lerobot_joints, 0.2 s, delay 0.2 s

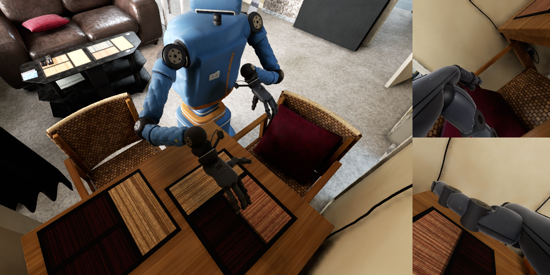R joints 50 51 -15 101 40 -65 21, 686 -413 126, 37 -1 -93, 93 -2 37, 54, tips 116 36 57, 29 106 123, 6 107 125, -18 107 121. L joints 48 19 -71 139 -11 -115 66, 438 51 15, 26 0 -97, -97 0 -26, 96, tips 17 13 122, 29 -106 123, 6 -107 125, -18 -107 121. Torso joints 193. Camera 842 -641 757, -49 38 -79, 63 77 -1
{"right_j1.pos": 50.4, "right_j2.pos": 50.6, "right_j3.pos": -15.0, "right_j4.pos": 100.7, "right_j5.pos": 40.2, "right_j6.pos": -64.8, "right_j7.pos": 20.6, "right_grip.pos": 56, "right_thumb_x.pos": 116.1, "right_thumb_y.pos": 36.3, "right_thumb_z.pos": 56.7, "right_index_x.pos": 29.1, "right_index_y.pos": 106.0, "right_index_z.pos": 123.5, "right_middle_x.pos": 5.6, "right_middle_y.pos": 107.0, "right_middle_z.pos": 124.6, "right_ring_x.pos": -18.0, "right_ring_y.pos": 106.8, "right_ring_z.pos": 121.1, "left_j1.pos": 48.3, "left_j2.pos": 19.2, "left_j3.pos": -70.5, "left_j4.pos": 138.8, "left_j5.pos": -11.4, "left_j6.pos": -114.5, "left_j7.pos": 66.4, "left_grip.pos": 100, "left_thumb_x.pos": 16.9, "left_thumb_y.pos": 12.7, "left_thumb_z.pos": 121.9, "left_index_x.pos": 29.1, "left_index_y.pos": -106.0, "left_index_z.pos": 123.5, "left_middle_x.pos": 5.6, "left_middle_y.pos": -107.0, "left_middle_z.pos": 124.6, "left_ring_x.pos": -18.0, "left_ring_y.pos": -107.0, "left_ring_z.pos": 121.0, "t1.pos": 193.3}

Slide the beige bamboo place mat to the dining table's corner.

{"right_j1.pos": 55.8, "right_j2.pos": 40.9, "right_j3.pos": -20.1, "right_j4.pos": 80.2, "right_j5.pos": 35.2, "right_j6.pos": -50.8, "right_j7.pos": 13.1, "right_grip.pos": 56, "right_thumb_x.pos": 116.2, "right_thumb_y.pos": 36.2, "right_thumb_z.pos": 57.5, "right_index_x.pos": 29.1, "right_index_y.pos": 105.9, "right_index_z.pos": 123.5, "right_middle_x.pos": 5.6, "right_middle_y.pos": 107.0, "right_middle_z.pos": 124.6, "right_ring_x.pos": -18.0, "right_ring_y.pos": 106.8, "right_ring_z.pos": 121.1, "left_j1.pos": 48.2, "left_j2.pos": 19.2, "left_j3.pos": -70.5, "left_j4.pos": 138.8, "left_j5.pos": -11.4, "left_j6.pos": -114.5, "left_j7.pos": 66.4, "left_grip.pos": 100, "left_thumb_x.pos": 16.9, "left_thumb_y.pos": 12.7, "left_thumb_z.pos": 121.9, "left_index_x.pos": 29.1, "left_index_y.pos": -106.0, "left_index_z.pos": 123.5, "left_middle_x.pos": 5.6, "left_middle_y.pos": -107.0, "left_middle_z.pos": 124.6, "left_ring_x.pos": -18.0, "left_ring_y.pos": -107.0, "left_ring_z.pos": 121.0, "t1.pos": 193.3}
